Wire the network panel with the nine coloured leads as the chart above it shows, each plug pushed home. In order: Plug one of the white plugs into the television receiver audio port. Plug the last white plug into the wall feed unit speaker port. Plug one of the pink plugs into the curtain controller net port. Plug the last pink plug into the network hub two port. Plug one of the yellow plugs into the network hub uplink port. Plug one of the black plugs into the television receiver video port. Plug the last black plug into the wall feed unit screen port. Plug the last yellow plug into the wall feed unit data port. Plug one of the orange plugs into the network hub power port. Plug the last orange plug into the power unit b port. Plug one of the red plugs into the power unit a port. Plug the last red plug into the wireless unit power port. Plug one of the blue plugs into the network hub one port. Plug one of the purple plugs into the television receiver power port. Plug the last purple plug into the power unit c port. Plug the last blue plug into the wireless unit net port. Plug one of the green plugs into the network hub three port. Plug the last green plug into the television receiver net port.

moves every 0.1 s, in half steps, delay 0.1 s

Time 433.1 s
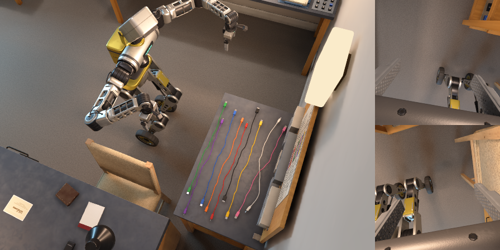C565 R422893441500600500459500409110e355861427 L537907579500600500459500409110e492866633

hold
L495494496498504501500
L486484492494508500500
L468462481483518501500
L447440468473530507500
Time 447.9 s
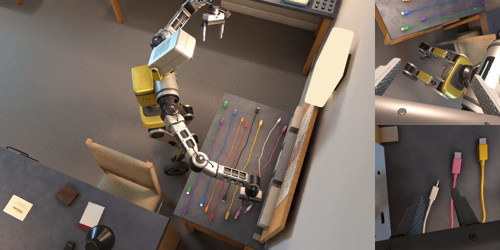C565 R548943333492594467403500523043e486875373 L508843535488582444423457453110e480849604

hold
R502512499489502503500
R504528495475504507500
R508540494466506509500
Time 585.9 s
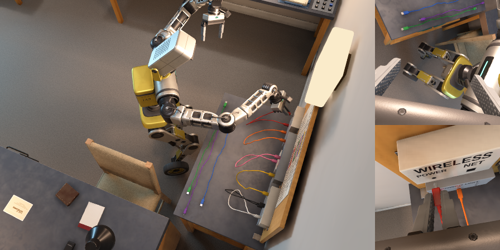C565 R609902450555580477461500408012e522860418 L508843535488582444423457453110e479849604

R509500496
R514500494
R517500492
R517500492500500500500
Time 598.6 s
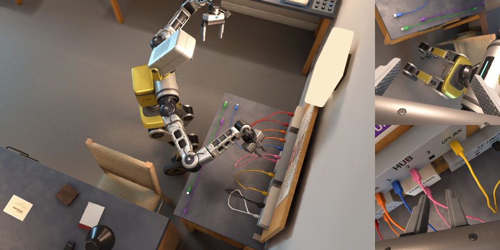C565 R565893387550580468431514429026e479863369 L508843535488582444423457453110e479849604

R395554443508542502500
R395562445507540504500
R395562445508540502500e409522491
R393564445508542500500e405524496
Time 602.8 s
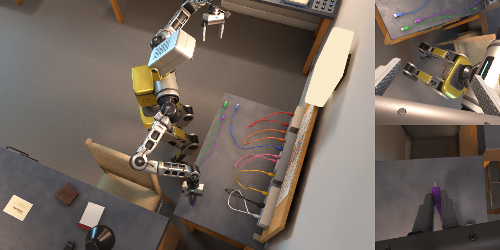C565 R480944342499584446400504508012e413872374 L507843535488582444423457453110e479849604

R607472586517440490500
R605474586519438493500
R602474581518440495500
R599478569511442497500e554502478
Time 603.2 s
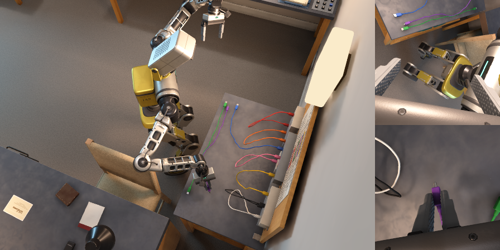C565 R500939358523589461405510469012e418871372 L508843535488582444423457453110e479849604

R597484552502442499500e565502477
R598492528490440497500e566498479
R600500505479438494500e565496483
R600502493474440490500e558498487
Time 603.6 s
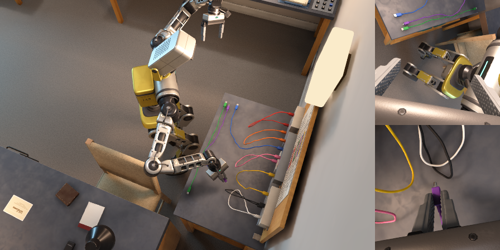C565 R525936367541587473433509426012e435870365 L508843535488582444423457453110e479849604

R597504488475446487500
R595502479480460488500
R594502470490476493500
R595502465495488496500
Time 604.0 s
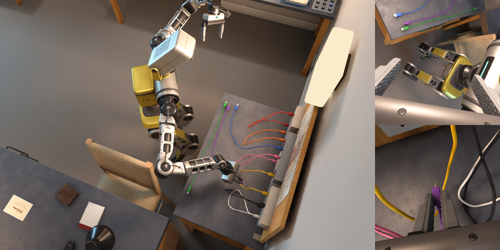C565 R544937364554580476459501409012e445870364 L507843535488582444423457453110e479849604

R594500460
R585498472
R570498487
R555500505
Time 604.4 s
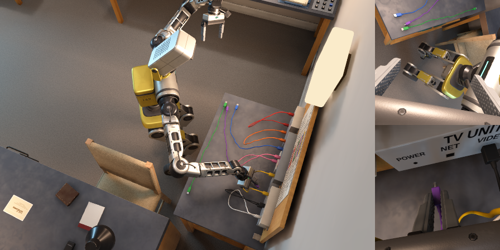C565 R565937358556580477462500408012e467869365 L508844535488582444423457453110e479849604

R541500516
R527500516
R516500511
hold
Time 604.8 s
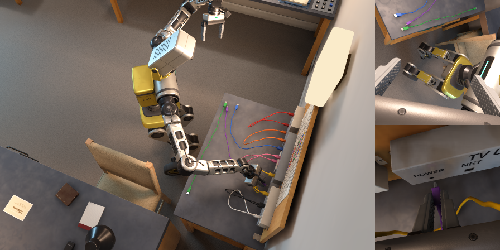C565 R572937361556580476462500408012e473869367 L508843535488582444423457453110e479849604

hold
hold
hold
R502498501
R504498499
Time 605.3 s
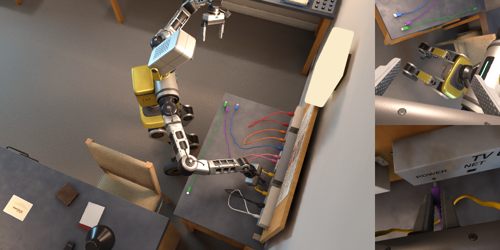C565 R572937361556580476461500408012e474869367 L508843535488582444423457453110e479849604

R509500496
R514500494
R517500492
R519500491
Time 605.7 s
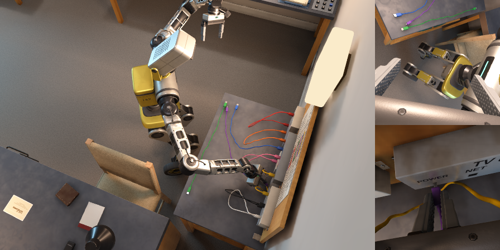C565 R574937360556580477461500408012e475869368 L507843535488582444423457453110e479849604

R524500490
R526500489
hold
R519500491
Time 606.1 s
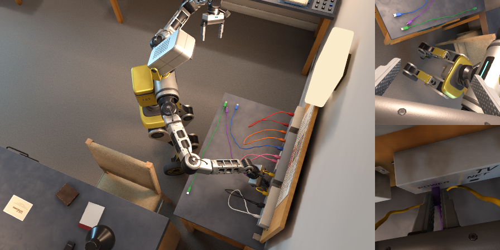C565 R576937359554581477461500408012e478869369 L507843535489582444423457453110e479849604

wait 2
R510500494
R502500499500500494512
R500500500
hold
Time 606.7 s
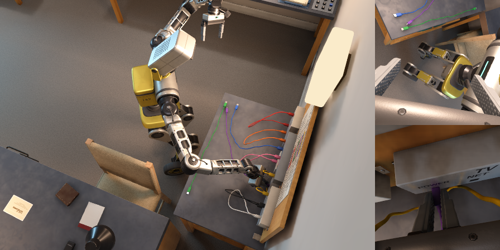C565 R576936359556580477462501408024e477869368 L508844535488582444423457453110e479849604

hold
R498500499
R491490504
R481474509500500500504
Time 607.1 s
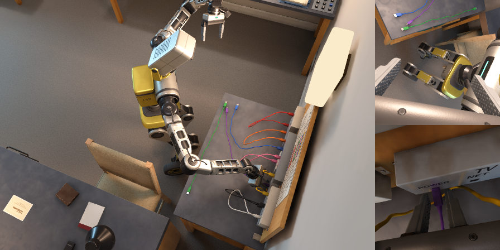C565 R576937359556579477461501408024e477869368 L508843535488582444423457453110e479849604

R462458516502500501500
R445448526508498502500
R423448538515496504500
R408452553521492506500e406510488
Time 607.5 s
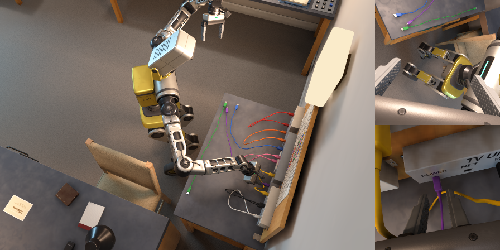C565 R568928363556580479462503408028e467868365 L508843535488582444423457453110e479849604

R405458565523488507500e410518493
R414468576523484508500e428516498
R440484589518478509500e460510501
R463500602512470510500
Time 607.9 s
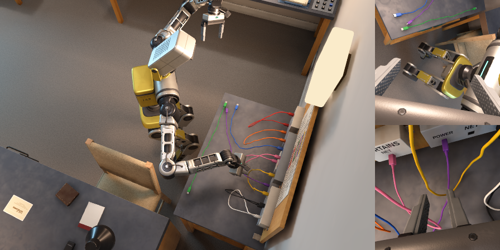C565 R546918379553585499471517406028e447871364 L507843535488582444423457453110e479849604

R481508617508464508500
R487514627506460510500
R490514632506460510500
R490514630506460510500
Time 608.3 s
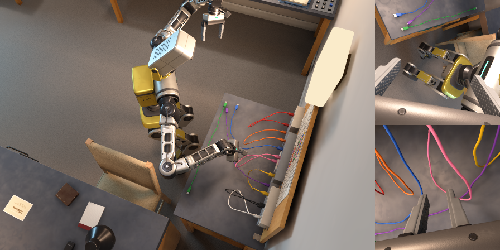C565 R543920402546587515493521402028e452870364 L507843535488582444423457453110e479849604

R490514630504460509500
R489514628502458509500
R487518619498456508500
R483526612495452505500e592490534 Le500500500
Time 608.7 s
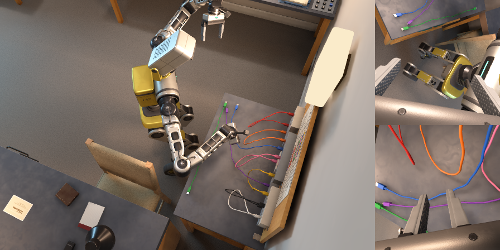C565 R541923431533590529522523405028e470867366 L508843535488582444423457453110e479849604

R478536608490442499500e594490543
R472544606488434492500e595496554
R470548608486430490500e595504562
R470548608487432488500e594510572
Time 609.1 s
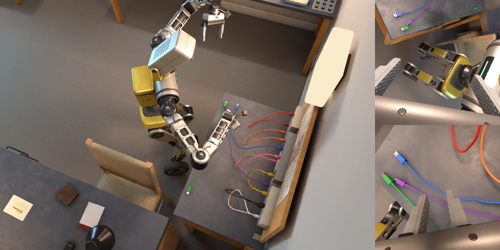C565 R535932458518593533565514426028e496866379 L508843535488582444423457453110e479849604

R472546600489436487500e582510577
R474540586493444488500e564510574
R480528563496460491500
R489518540498474493500
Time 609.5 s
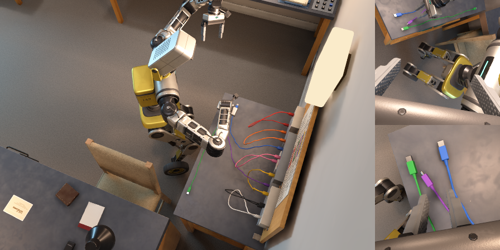C565 R530941477512594533591503458028e509868392 L508843535488582444423457453110e479849604

R495508517499486498500
R499502504
hold
hold
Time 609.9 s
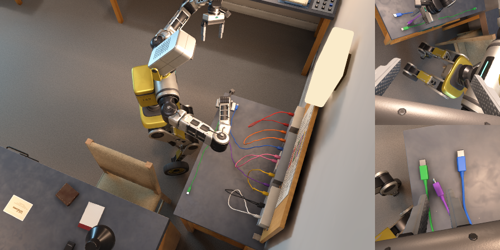C565 R529943483510594533595500470028e513869397 L508843535488582444423457453110e479849604

R501516504516498496500
R502532507529494492500
R502544507536492489500
R502546507536492489500
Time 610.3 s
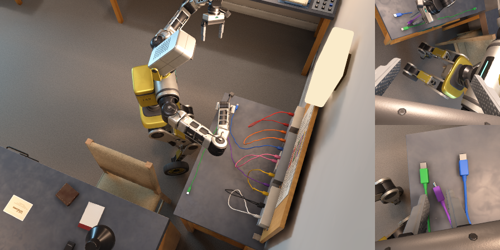C565 R529949484513586549597500474028e508875391 L508843535488582444423457453110e479849604

R501536504523494494500
R500522500509498496500
R500510500
R500504500500502500472
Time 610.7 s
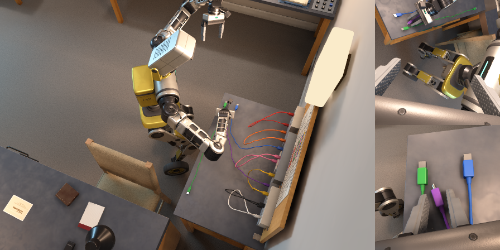C565 R529955485514580559597500477028e506880389 L508843535488582444423457453110e479849604

hold
hold
hold
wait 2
R501488498
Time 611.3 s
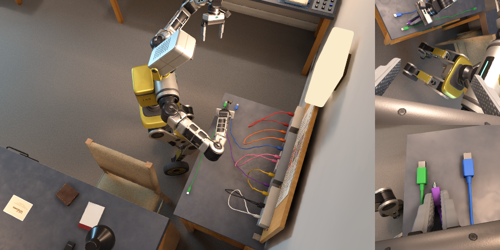C565 R529955485515580558597500476012e506880389 L508843535488582444423457453110e479849604

R504474495501504498500
R514456481501516496500
R525444463500528494500
R538440440497546489500
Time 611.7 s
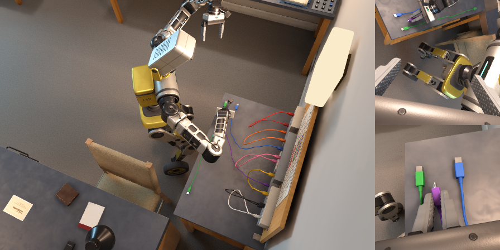C565 R531948481521579557595498468012e503878386 L508844535488582444423457453110e479849604

R551436421497562482500
R558434412495568482500
R558436412492568483500e476482481
R556442418492566485500e495480495
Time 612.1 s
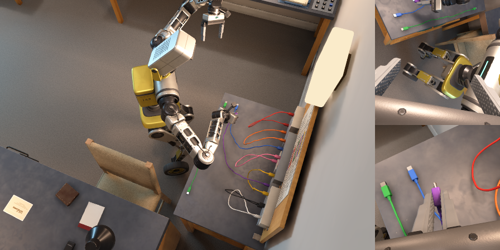C565 R542934464553577537570486430012e493876377 L507843535488582444423457453110e479849604

R557450425493566490500e510492507
R558470435497568497500e529496521
R561494447503568503500
R566514456510570507500
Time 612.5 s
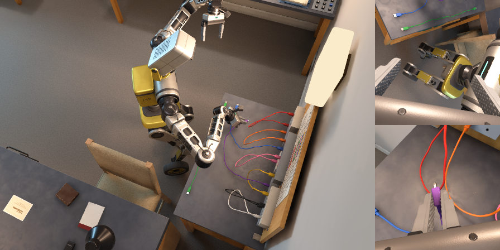C565 R554925448567574503526481405012e494873378 L507843535488582444423457453110e479849604

R566526465518568509500
R563528468521562506500
R563528470520556502500
R567524469515542500500
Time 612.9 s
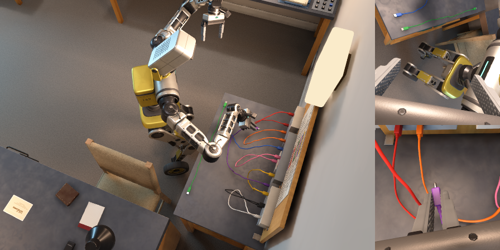C565 R569930440559579482477494403012e503876386 L508844535488582444423457453110e479849604

R573520469508526500500
R580516468e519500522
R580514468501502498500e519496522
R575512469
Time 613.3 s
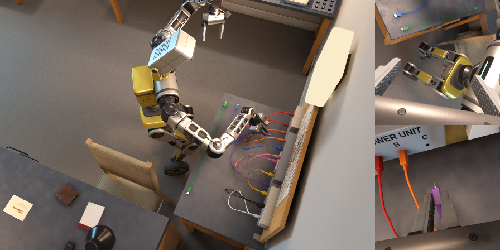C565 R588935432555580476460500408012e509878393 L508844535488582444423457453110e479849604

R568512473
R549508481
R532504488
R516502494
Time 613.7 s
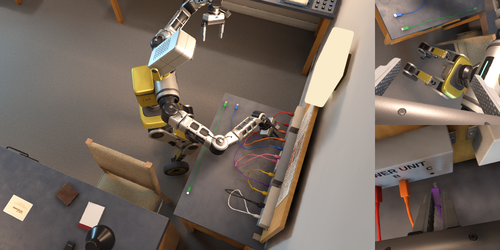C565 R599937427555580476460500408012e512879397 L508843535488582444423457453110e479849604

hold
hold
hold
hold
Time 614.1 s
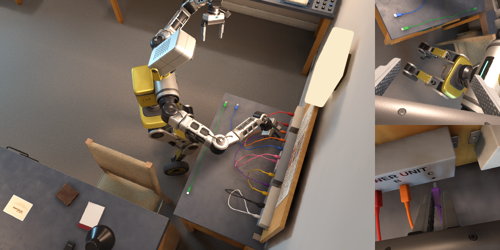C565 R599937427556580476461500408012e512880397 L508843535488582444423457453110e479849604

hold
hold
hold
hold
